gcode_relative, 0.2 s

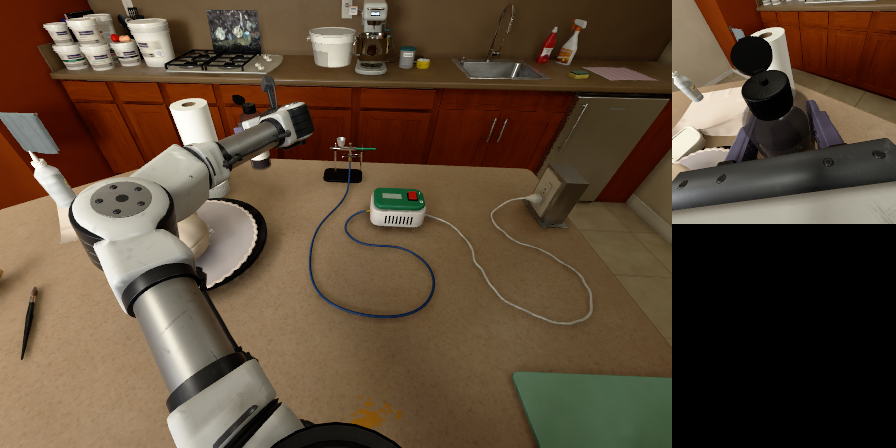R 980 224 1158, 68 64 -35, 69 -73 1, 53. Base. Head 0 42. Camera 254 0 1476, 74 0 -67, 0 -100 0

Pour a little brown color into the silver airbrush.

G91 G1 X5.4 Y43.2 Z0.0 A0.0 B-0.2 C7.7 S50.3
